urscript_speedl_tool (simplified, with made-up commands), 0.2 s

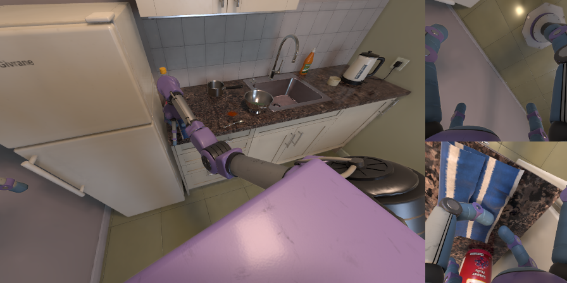R -198 584 639, 1 100 8, -100 0 4, 18, tips 0 -19 162, 142 0 161, 0 19 162, -142 0 161. L -563 328 87, 0 100 0, 87 0 50, 195, tips 0 110 179, 110 0 179, 0 -110 179, -110 0 179. Camera 617, 0 75 66, 100 0 0

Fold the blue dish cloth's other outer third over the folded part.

right: speedl(in_tool([0.007, -0.003, 0.061, 0.00, 0.00, -0.06]), a=5)
right: rq_move(231)
right: set_thumb([0.000, -0.010, 0.009])
right: set_index([0.007, 0.000, -0.007])
right: set_middle([0.000, 0.015, 0.013])
right: set_ring([-0.008, 0.000, -0.008])
left: speedl(in_tool([0.000, 0.000, 0.000, 0.00, 0.00, 0.00]), a=5)
left: rq_move(0)
left: set_thumb([0.000, 0.000, 0.000])
left: set_index([0.000, 0.000, 0.000])
left: set_middle([0.000, 0.000, 0.000])
left: set_ring([0.000, 0.000, 0.000])
